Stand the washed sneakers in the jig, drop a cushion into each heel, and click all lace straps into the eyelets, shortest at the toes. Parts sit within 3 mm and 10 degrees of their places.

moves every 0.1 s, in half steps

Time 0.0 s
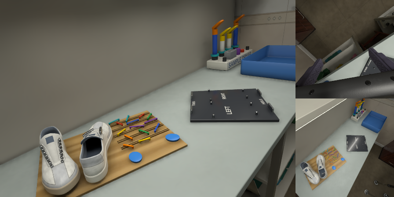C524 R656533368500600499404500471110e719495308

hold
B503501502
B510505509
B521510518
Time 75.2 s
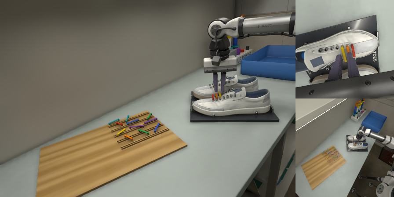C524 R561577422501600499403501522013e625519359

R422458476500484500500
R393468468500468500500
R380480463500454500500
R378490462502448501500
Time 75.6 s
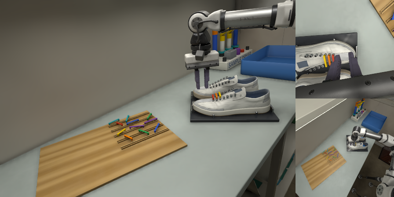C524 R541570415501600499400501502019e616515367

R378496462501442503500
R378498462499438502500
R376504461499436502500
R378512462502436501500
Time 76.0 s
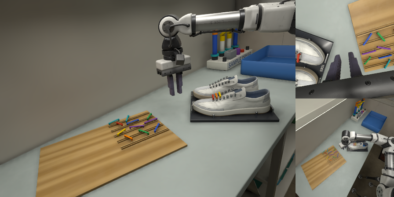C524 R515570407500600500409500458019e600515377

R381526464502440501500
R386542465499444502500
R399564470499452502500
R418584475502462501500
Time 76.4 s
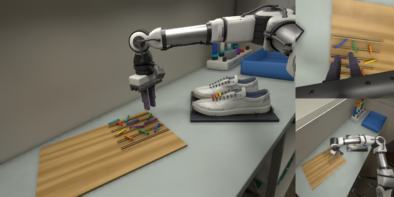C524 R491579400500600499434499425019e580520385

R450584485502478501500
R476570493
R494540498
hold
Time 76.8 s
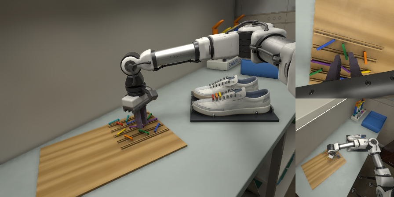C524 R484593398500600500441500419019e574527387

hold
hold
R500516500498498499500
R500530500
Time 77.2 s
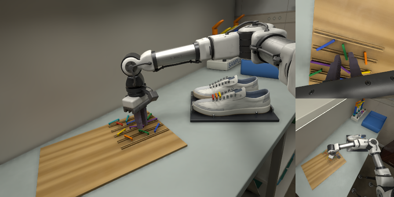C524 R484594398500600500442499419019e574528387

R498532499
R500522500
R500512500
hold
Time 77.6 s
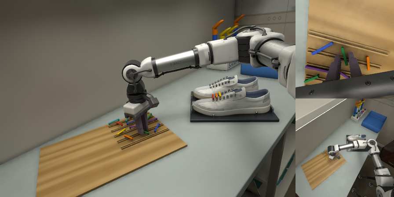C524 R484599398500600499442499419019e573530387

hold
R500500500500500500481
hold
hold
hold
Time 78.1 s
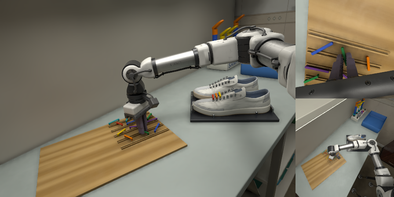C524 R484599398500600499442499419006e573530387

hold
hold
R500498500
R500486500
R502470501e504492501
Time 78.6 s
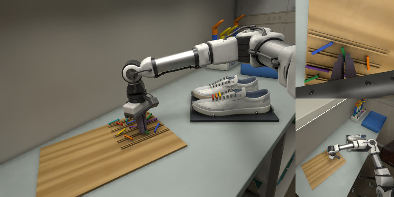C524 R484598398500600499442499419005e573530387

R511440502500506500500
R521416505500512500500
R541408511500522500500
R561416518498532499500
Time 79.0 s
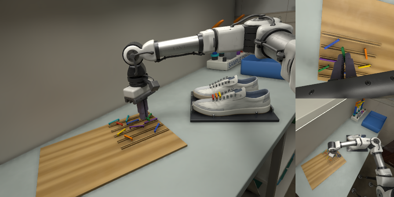C524 R489583399500600500435500424005e578523386

R576434521498536499500
R582454522500538500500
R583470523500540500500
R582480525498540499500
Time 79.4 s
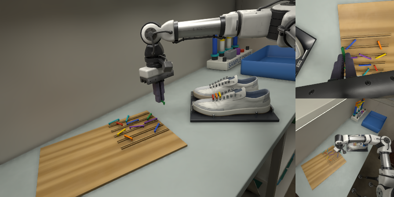C524 R505572404499600500416499445005e593517381

R581488524498538499500
R581492524500538500500
R581496524500538500500
R581498524500538500500
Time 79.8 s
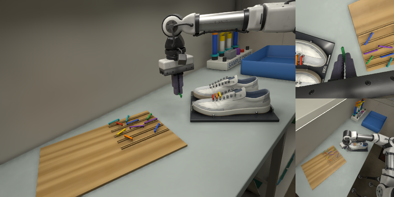C524 R523570409499600499404499471005e606515374

R583502523501538498500
R585502525501540498500
R591504526500540500500
R597506528500538500500
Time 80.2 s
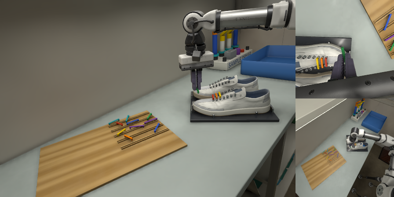C524 R541570414499600500400499500005e617515366

R603508530500534500500
R603512530500530500500
R587520526500522500500
R562526519
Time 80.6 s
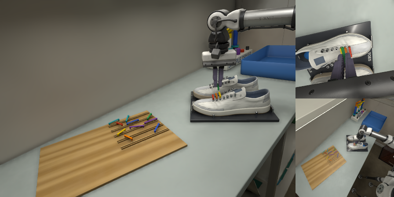C524 R562573420499600500402499521005e627517357

R534526511
R511524502
R500518500
R500512500
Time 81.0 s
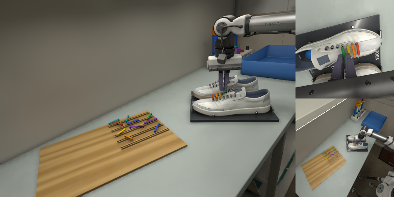C524 R566578421499600500402499522005e628520356

hold
hold
hold
R500504500498502496500
R501508503496502495500
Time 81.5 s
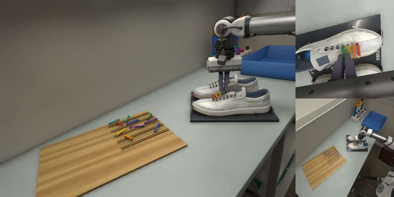C524 R566579421500600499403500522005e628520356

R501510503
R499510502
R500510500
R500512500
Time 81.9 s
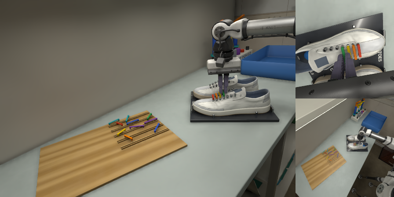C524 R566581421501600498403502523005e627520357

R500514500
R500516500
hold
hold
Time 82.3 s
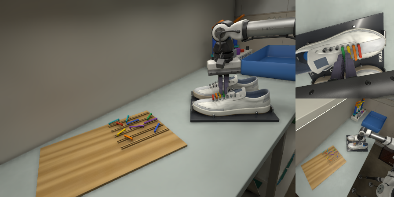C524 R566581421501600498403501523006e627521357

R500514500501500498500
hold
hold
R500508500
R500502500500500500510
